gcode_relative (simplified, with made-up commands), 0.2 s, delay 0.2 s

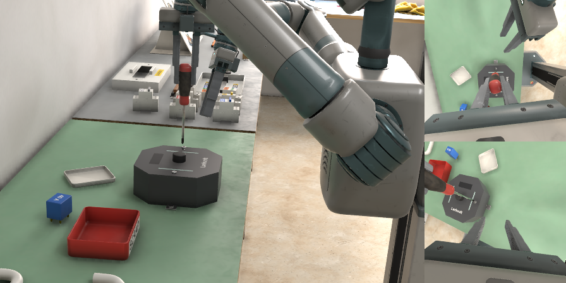R 419 -298 980, 22 34 -91, 18 -93 -31, 58. L 464 -178 1098, 0 0 -100, -99 -11 0, 28. Base. Camera 276 1380 1512, 7 -94 -34, -99 -9 5

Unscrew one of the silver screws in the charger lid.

T2 G91 G1 X-1.0 Y-0.4 Z-0.8 A0.0 B0.0 C-23.9 S0.2
